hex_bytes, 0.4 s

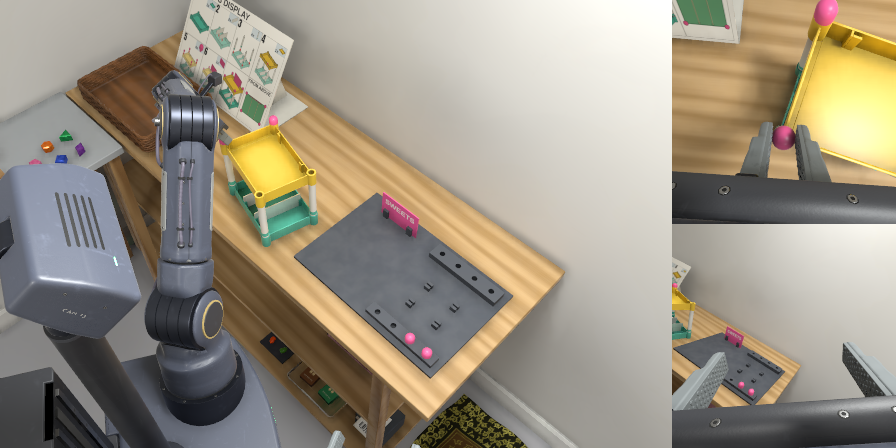R 52 880 296, 37 7 93, 85 -43 -31, 110. L -278 1116 1135, 31 90 31, 70 0 -71, 21. Base. Camera 1327, 0 79 61, 100 0 0

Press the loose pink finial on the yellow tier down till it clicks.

80080080080080080000082A7F97B7800800800FFF800800800
